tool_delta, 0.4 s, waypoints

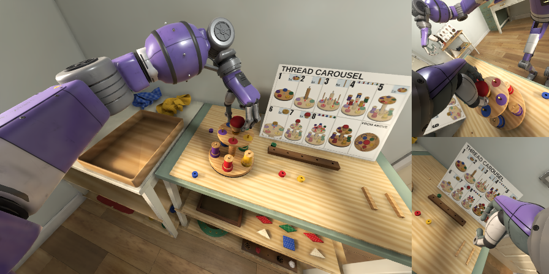R 466 205 199, 0 100 0, 17 0 99, 12, tips 17 28 106, 18 66 108, 6 43 74, -10 40 66. L 95 251 332, 1 100 -1, -71 2 70, 39, tips 15 -20 124, 24 -74 125, 6 -74 125, -10 -43 56. Base. Head 20 43. Camera 436, 0 68 73, 100 0 0

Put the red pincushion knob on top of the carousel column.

R500500500500500500501t500500500i499500500m500500500r500500500 L500500501499502594485t501484496i499510498m500508497r500500500 B500500500
